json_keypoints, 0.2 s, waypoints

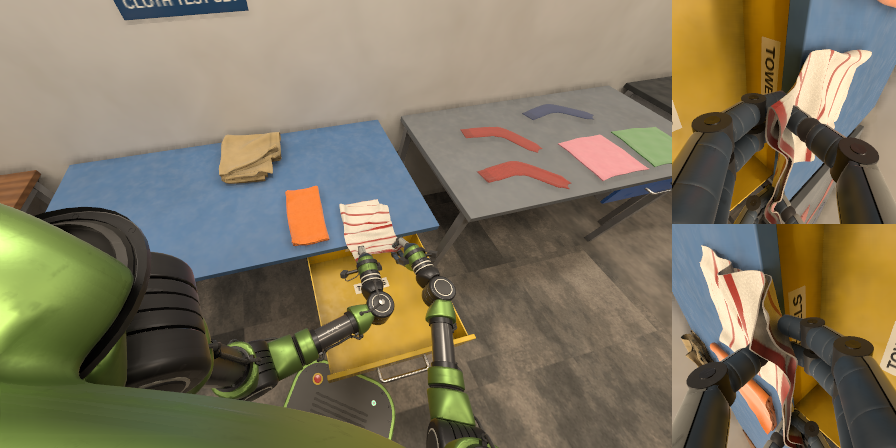R 594 -21 842, 55 50 -67, -56 -38 -74, 0, tips 0 -7 146, 12 4 148, -12 5 147. L 523 86 844, 67 32 -67, 56 38 74, 0, tips 0 6 146, 12 -5 147, -12 -5 147. Base. Head 20 55. Camera 100 24 1633, 54 20 -82, 34 -94 0
{"right": {"points": [528.4, -80.9, 922.8, 599.9, -17.7, 849.4, 588.7, -25.2, 834.7], "thumb": [0.0, -7.0, 146.1], "index": [11.5, 4.0, 147.8], "middle": [-11.5, 4.8, 147.0]}, "left": {"points": [442.3, 47.2, 924.1, 528.3, 89.6, 851.2, 517.1, 82.0, 836.4], "thumb": [0.0, 5.8, 146.3], "index": [11.5, -4.8, 147.4], "middle": [-11.5, -4.8, 147.2]}, "base": [0.0, 0.0, 0.000], "head": [0.349, 0.959]}

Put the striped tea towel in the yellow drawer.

{"right": {"points": [517.2, -90.7, 963.6, 577.5, -35.4, 875.3, 564.3, -44.1, 863.1], "thumb": [0.0, 25.9, 124.0], "index": [11.5, -23.5, 131.3], "middle": [-11.5, -20.1, 132.0]}, "left": {"points": [430.4, 39.9, 964.0, 504.6, 74.2, 875.6, 491.5, 65.4, 863.4], "thumb": [0.0, -26.9, 123.9], "index": [11.5, 21.7, 131.8], "middle": [-11.5, 21.0, 132.3]}, "base": [-0.1, -0.1, 0.000]}
